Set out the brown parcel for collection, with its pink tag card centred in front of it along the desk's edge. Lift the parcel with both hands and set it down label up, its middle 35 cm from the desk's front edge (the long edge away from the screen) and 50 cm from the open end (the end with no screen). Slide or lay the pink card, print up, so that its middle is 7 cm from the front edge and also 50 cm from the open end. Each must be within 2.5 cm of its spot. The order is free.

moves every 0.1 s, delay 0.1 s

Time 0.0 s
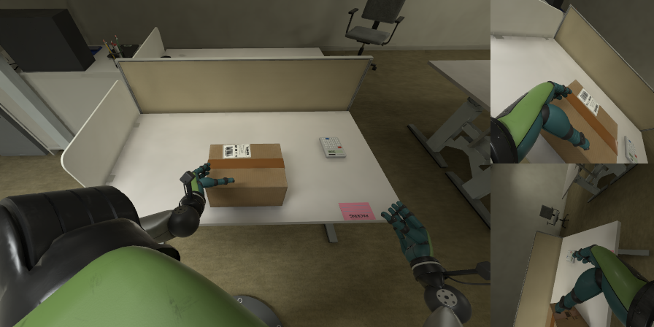C551 R603633319452491587578541547096t515488623i521606624m504606625r487607622l472604602e560636195 L473633352567536565574479436096t515512623i521394624m504394625r487393622l472396602e383603274

hold
Lt507496501i500497499m500499500
Lt537474501i501491496m500491499r500496499
Lt558443487i503475486m500478495r499487495l497496497
Lt551418467i505469479m500461482r497472485l494491493
Lt512411453i505470475m500464479r496469480l490484486
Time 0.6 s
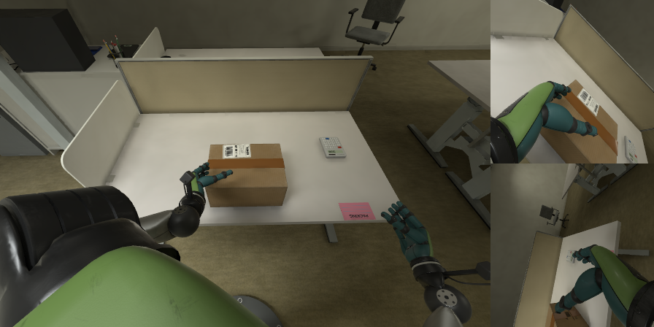C551 R603633319452491587578541547096t515488623i521606624m504606625r487607622l472604602e560636195 L473633352567536565574479436083t563477620i523379617m504378623r487385619l471395602e383603274

Lt487436463m501480487r496478484l491484485
Li501494493m501491492r498489489l493487486
Lt486488493i500497496m500496496r499495495l497494493
Lt492495498
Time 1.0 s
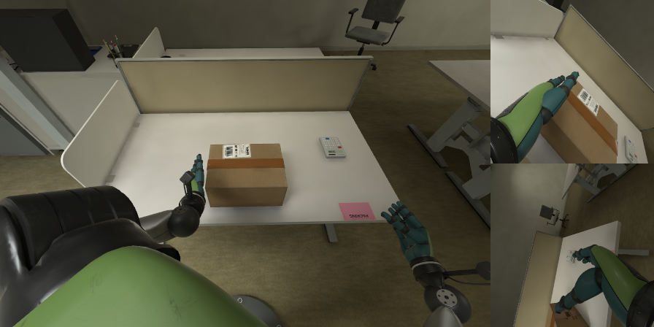C551 R603633319452491587578541547096t515488623i521606624m504606625r487607622l472604602e560636195 L473633352567536565574479436032t563401577i526359600m504350606r483358600l462380590e383603274

Rt507504501i500503499m500501500 Ll499498497
Rt537527501i501509496m500509499r500504499 Lr500500499
Rt558557487i503525486m500522495r499513495l497504497 Lr500499498
Rt551582467i505531479m500539482r497528485l494509493
